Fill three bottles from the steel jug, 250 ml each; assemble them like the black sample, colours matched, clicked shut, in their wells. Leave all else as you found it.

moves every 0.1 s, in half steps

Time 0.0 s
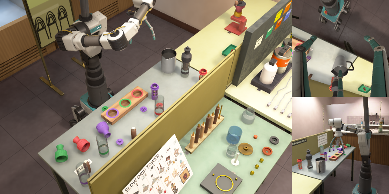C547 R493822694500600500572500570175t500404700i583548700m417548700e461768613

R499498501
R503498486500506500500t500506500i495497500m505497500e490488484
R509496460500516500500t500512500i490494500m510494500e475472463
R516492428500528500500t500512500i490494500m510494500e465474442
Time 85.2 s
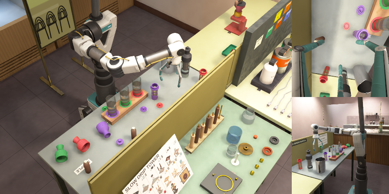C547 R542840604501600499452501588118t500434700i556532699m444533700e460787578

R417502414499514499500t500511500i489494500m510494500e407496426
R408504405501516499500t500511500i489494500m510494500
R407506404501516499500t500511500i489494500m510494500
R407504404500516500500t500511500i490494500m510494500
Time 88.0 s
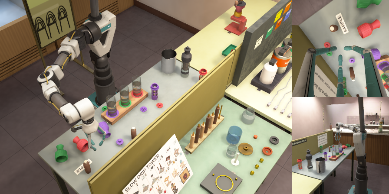C547 R432846484506600495518503598029t500479700i518511700m482510700e371791555

R414522411497512500500
R431532431497508500500
R451536453
R473528476
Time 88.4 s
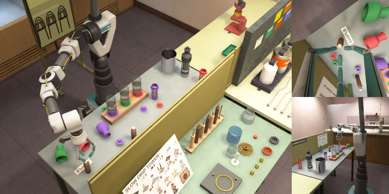C547 R421851471507600495522504597029t500479700i518511700m482510700e373791554

R487514490
R497504500
hold
hold
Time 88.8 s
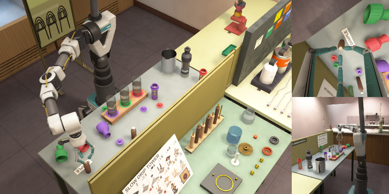C547 R420853470506600494522504597029t500479700i518511700m482510700e373792554

hold
R501512504
R499526504t500503500i497498500m503498500
R499536504t500505500i495497500m505497500
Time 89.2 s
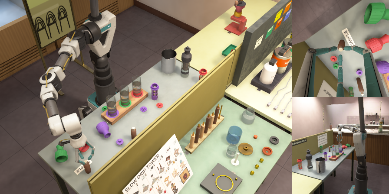C547 R420856470506600494522505597025t500481700i517510700m484510700e373793554

R499532504t500505500
R500520506t500505500i495497500m505497500
Rt500505500i495497500m505497500
Rt500505500i495497500m505497500
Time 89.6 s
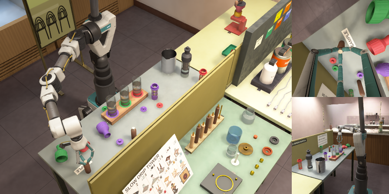C547 R420860470506600494522505597013t500487700i511506700m489506700e372795554

Rt500501499i498499499m502499499
Rt500505498i493496497m507496497
R500498503t500509496i488493494m512493494
Rt500511496i486492494m515492494
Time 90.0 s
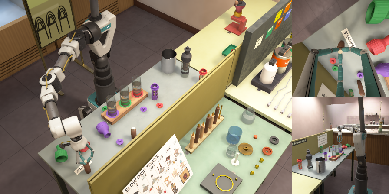C547 R420860470506600494522504597011t500488699i510506699m490506699e372795554

hold
R503482506
R508460509
R528438517m514492494
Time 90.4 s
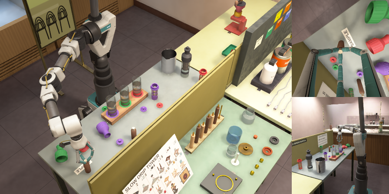C547 R420857471506600494522504597010t500488699i510506699m490506699e373794554

R557426528
R585426540
R603434547
R609444553e555478490
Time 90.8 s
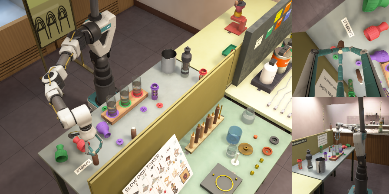C547 R435845477506600494522505597010t500488699i510506699m490506699e377790554

R613450557501500501500e561478493
R612456558e562480494
R613458560
R612460561
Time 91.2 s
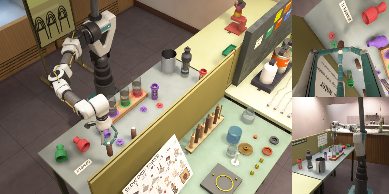C547 R454838486505600494522504597010t500488699i510506699m490506699e387786553

R612460561
R610460562
R610462562
R612462564501500501500
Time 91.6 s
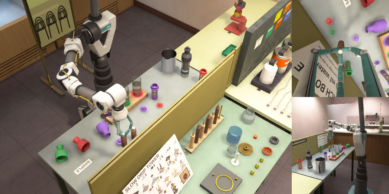C547 R473832496505600494522504597010t500488699i510506699m490506699e398783553

R610464565
R612464567
R610466568
R609468570
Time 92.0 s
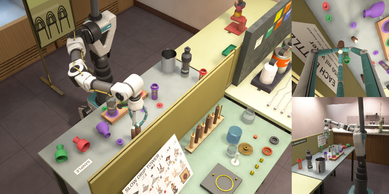C547 R492826507505600495522504597010t500488699i510506699m490506699e413780555

R609472570
R607478571
R609484572
R593498565
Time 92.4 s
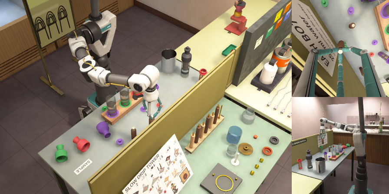C547 R511823518504600495522504597010t500488699i510506699m490506699e429777560

R569516550
R540524531
R517518517
R506508508
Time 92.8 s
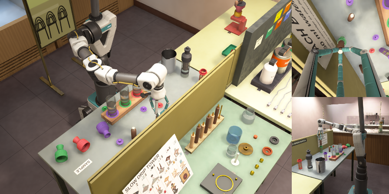C547 R518827523504600495522504597010t500488699i510506699m490506699e436778563

R500504506
hold
hold
R500498503
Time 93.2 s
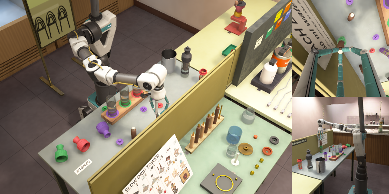C547 R518827523505600495522504597010t500488699i510506699m490506699e436778562

hold
hold
hold
hold
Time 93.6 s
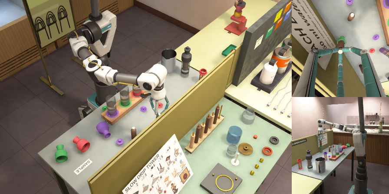C547 R518827523505600495522504597010t500488699i510506699m490506699e436778563

hold
R499496504
R497496506
hold
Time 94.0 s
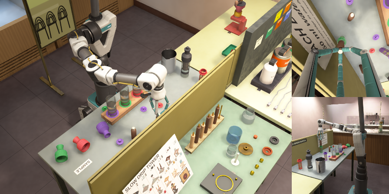C547 R518827524505600495522504597010t500488699i510506699m490506699e436778563

hold
hold
hold
R499512504503500500500
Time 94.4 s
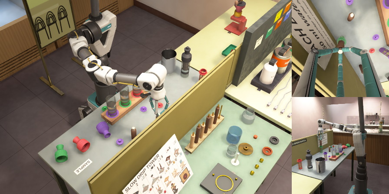C547 R518827524505600495522504597010t500488699i510506699m490506699e435778562

R497526503
R497544503
R497552503
R499560504
